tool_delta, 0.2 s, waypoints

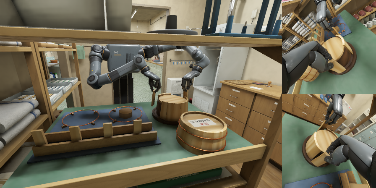R 95 252 844, 2 100 -1, 95 -3 -33, 5, tips 17 36 124, 25 59 124, 6 56 125, -13 42 57. L 319 250 861, -3 100 -2, 88 4 48, 6, tips 16 -34 123, 24 -55 125, 6 -57 124, -13 -42 57. Base. Camera 1227, 0 32 95, 100 -1 0

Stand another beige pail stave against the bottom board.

R503507517499500497495t502517494i499493497m500491496r500500500 L500500519499500502494t502483494i499509497m500506498r500499500 B500500500
